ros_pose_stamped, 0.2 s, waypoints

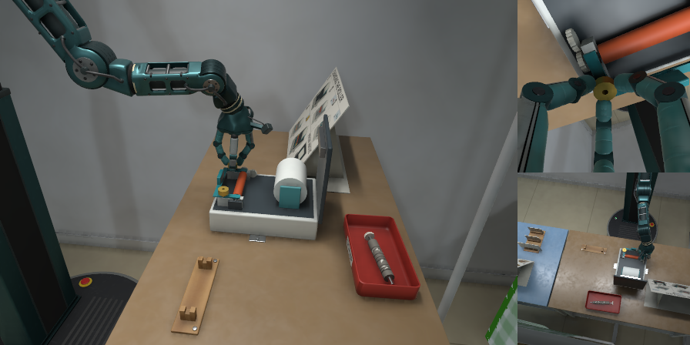R 536 116 889, -6 -5 -100, -76 -64 8, 23, tips 0 -19 152, 19 11 152, -16 9 151. Base. Camera 712 -728 1353, -11 86 -50, 99 14 2
pose: {position: {x: 0.5356, y: 0.1162, z: 0.8890}, orientation: {x: 0.906, y: -0.420, z: -0.019, w: 0.034}}
gripper: {position: 0.0228}
thumb: {thumb_x: 0.0000, thumb_y: -0.0191, thumb_z: 0.1521}
index: {index_x: 0.0188, index_y: 0.0108, index_z: 0.1523}
middle: {middle_x: -0.0158, middle_y: 0.0091, middle_z: 0.1515}
base: {forward: 0.0000, left: 0.0000, turn_left: 0.000}

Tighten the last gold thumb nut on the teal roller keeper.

pose: {position: {x: 0.5360, y: 0.1150, z: 0.8885}, orientation: {x: 0.906, y: -0.421, z: -0.019, w: 0.035}}
gripper: {position: 0.0305}
thumb: {thumb_x: 0.0000, thumb_y: -0.0251, thumb_z: 0.1521}
index: {index_x: 0.0238, index_y: 0.0138, index_z: 0.1523}
middle: {middle_x: -0.0208, middle_y: 0.0121, middle_z: 0.1515}
